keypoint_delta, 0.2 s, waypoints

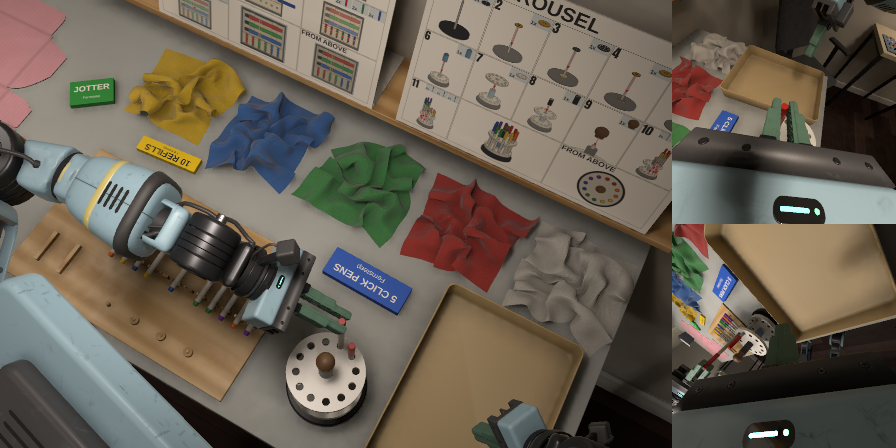R 201 993 141, -39 86 34, 44 50 -75, 0. L 3 930 280, 81 51 -31, -35 -1 -94, 10. Base. Camera 1163, 0 91 42, 100 0 0

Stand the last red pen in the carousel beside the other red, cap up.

R500500500498498504502503497 L500533500503500509496500491 B500500500
